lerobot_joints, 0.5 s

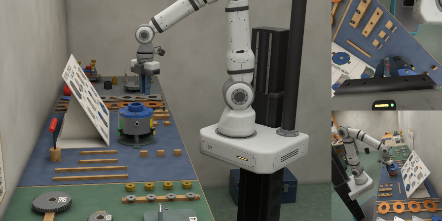R joints 48 -1 125 0 55 127, 301 -268 156, 0 -1 -100, -10 99 -1, 15. Torso joints 439. Base. Camera 1477 1013 611, -68 -67 -29, -71 71 1
{"j1.pos": 47.8, "j2.pos": -0.8, "j3.pos": 125.3, "j4.pos": -0.5, "j5.pos": 55.2, "j6.pos": 126.7, "grip.pos": 13, "t1.pos": 438.7, "forward.pos": 0.0, "left.pos": 0.0, "turn_left.pos": 0.0}

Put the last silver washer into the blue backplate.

{"j1.pos": 26.6, "j2.pos": -1.8, "j3.pos": 125.0, "j4.pos": -0.1, "j5.pos": 56.6, "j6.pos": 153.8, "grip.pos": 0, "t1.pos": 438.7, "forward.pos": -0.1, "left.pos": 0.0, "turn_left.pos": 0.0}
